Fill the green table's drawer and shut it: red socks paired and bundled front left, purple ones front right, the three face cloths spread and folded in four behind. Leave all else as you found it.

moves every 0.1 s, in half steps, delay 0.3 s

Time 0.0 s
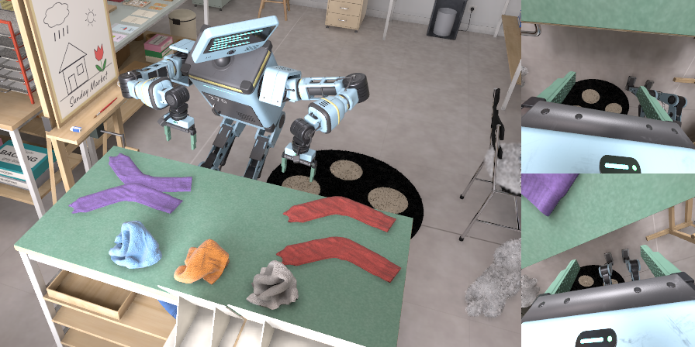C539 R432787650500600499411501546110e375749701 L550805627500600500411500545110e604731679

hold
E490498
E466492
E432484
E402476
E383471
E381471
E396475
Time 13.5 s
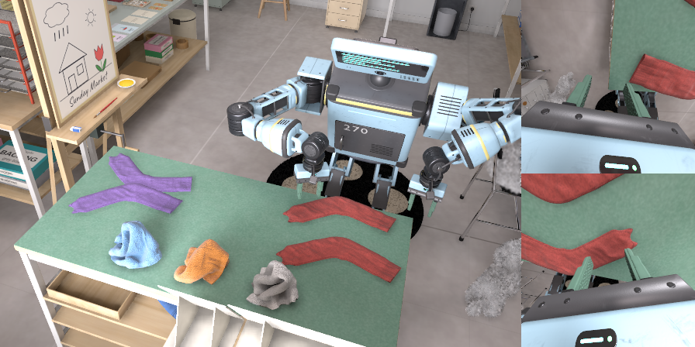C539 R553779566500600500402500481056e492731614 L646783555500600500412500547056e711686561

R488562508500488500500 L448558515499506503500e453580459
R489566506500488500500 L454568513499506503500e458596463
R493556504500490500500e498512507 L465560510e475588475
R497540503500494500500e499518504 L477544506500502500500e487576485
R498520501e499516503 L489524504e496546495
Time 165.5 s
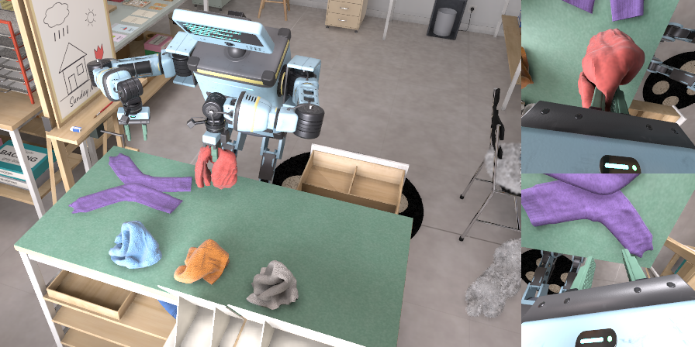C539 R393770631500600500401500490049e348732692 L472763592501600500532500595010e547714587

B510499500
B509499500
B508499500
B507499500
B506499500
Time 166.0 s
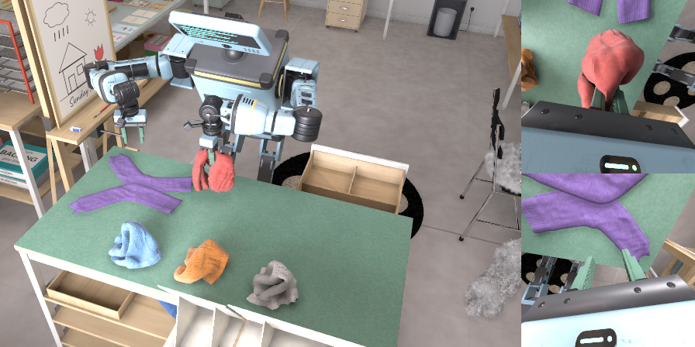C539 R391770627500600500401500490049e346732688 L470763588501600500532500595010e545714582

B505500500
hold
B501500500
hold
hold
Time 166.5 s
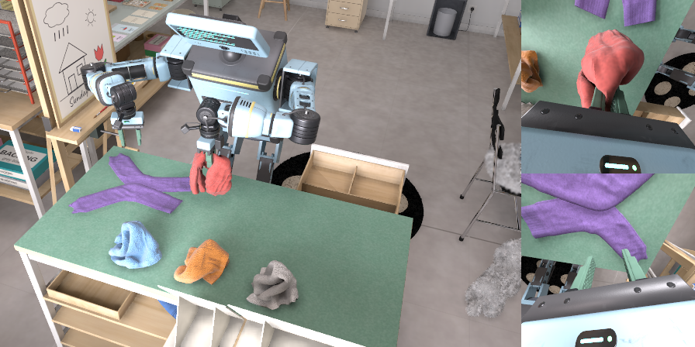C539 R389770623500600500401500490049e345732684 L468763584501600500532500595010e544714579

hold
hold
hold
hold
hold
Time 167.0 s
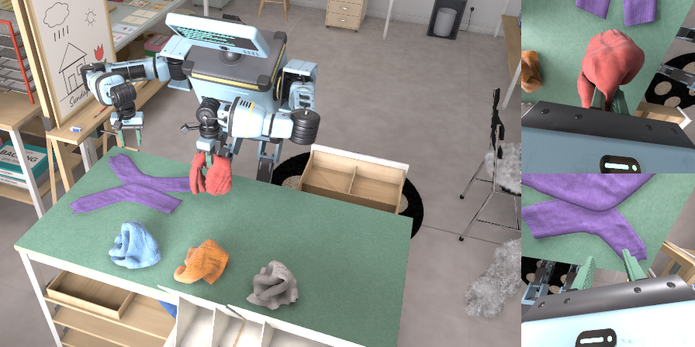C539 R389770623500600500401500490049e345732684 L468763584501600500532500595010e544714579

hold
hold
hold
hold
hold
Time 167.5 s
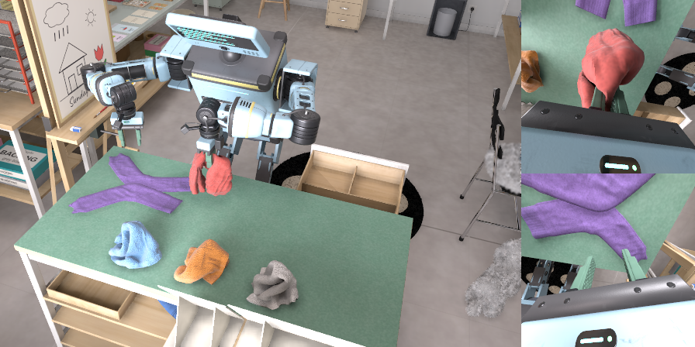C539 R389770623500600500401500490049e345732684 L468763584501600500532500595010e544714579

hold
hold
hold
hold
hold
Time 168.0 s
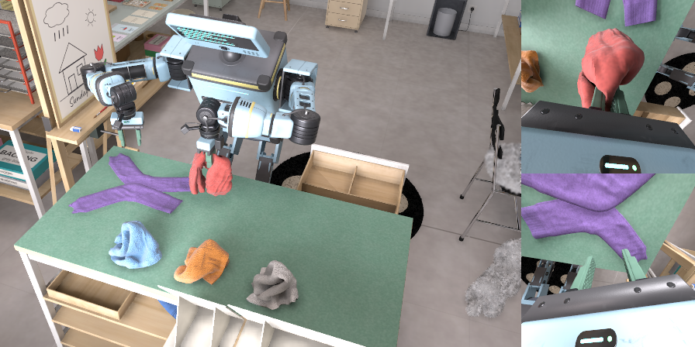C539 R389770623500600500401500490049e345732684 L468763584501600500532500595010e544714579

hold
L506506492
L513512483
L523520475
L528524470
L531526466500498500500
L531526468
L533526472
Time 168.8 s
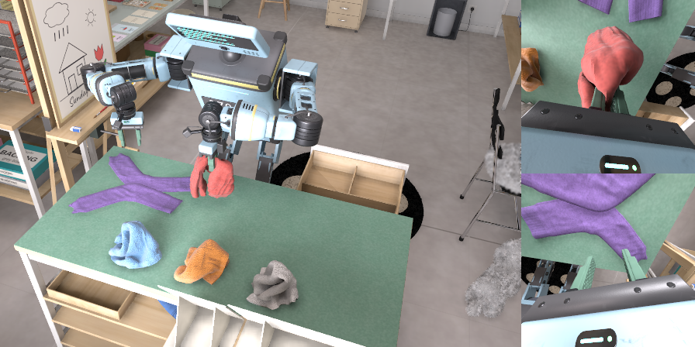C539 R389770623500600500401500490049e345732684 L471765581501600500532500595010e547716578

L534526476
L537526479
L538526481
L539528483e538510506
L539526485e543506509
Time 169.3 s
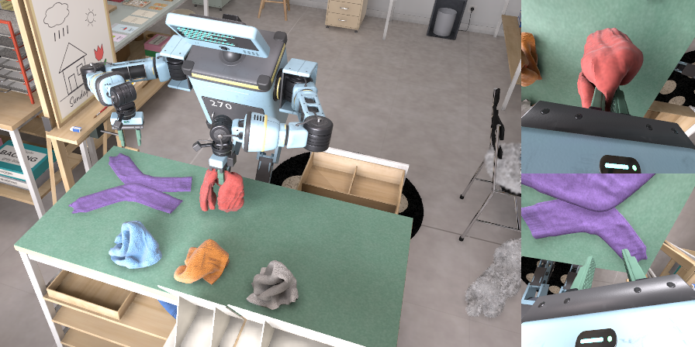C539 R389770623500600500401500490049e345732684 L479772573501600500531500595010e556721579

L540526487
L540526487500498500500
L540528487
L542526486
L542526486
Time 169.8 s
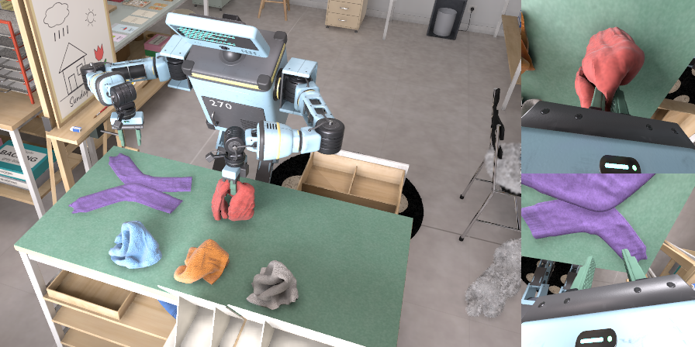C539 R389770623500600500401500490049e345732684 L490779568500600500531500595010e566724581

L542526486
L542524486
L542524486
L544526485
L543524483e535500516
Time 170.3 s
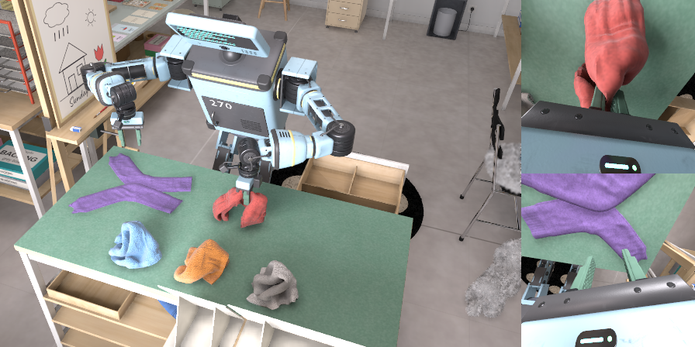C539 R389770623500600500401500490049e345732684 L503788564500600500531500595010e576728584

L542522486
L542520486
L545518485
L545518485
L545516485
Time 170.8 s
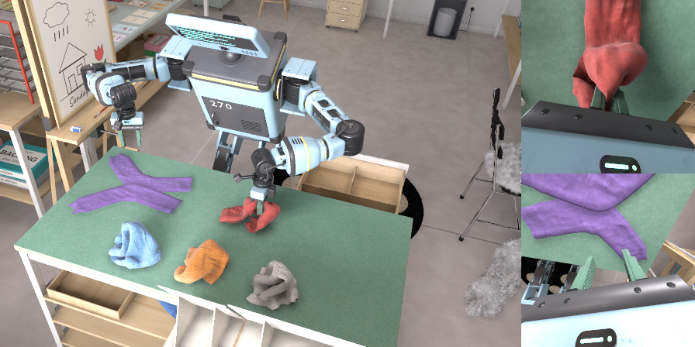C539 R389770623500600500401500490049e345732684 L515795561500600500531500595010e585729588

L545512485
L538508487
L527506491
L513504496
hold
